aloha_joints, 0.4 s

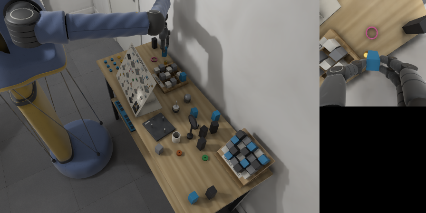R joints 82 9 -104 72 -73 -7 99, 855 59 130, 7 -3 -100, 58 82 1, 30, tips 0 -26 176, 15 26 178, -15 26 178. Torso joints 893. Base. Camera 246 -1256 1296, 24 56 -79, 92 -40 0
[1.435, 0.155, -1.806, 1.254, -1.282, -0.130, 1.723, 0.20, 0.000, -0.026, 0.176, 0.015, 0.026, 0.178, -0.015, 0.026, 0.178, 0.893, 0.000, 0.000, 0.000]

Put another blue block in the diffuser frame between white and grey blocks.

[1.560, 0.276, -1.902, 1.438, -1.268, -0.032, 2.063, 0.10, 0.000, -0.003, 0.166, 0.015, 0.008, 0.172, -0.015, 0.009, 0.172, 0.888, 0.000, 0.000, 0.000]
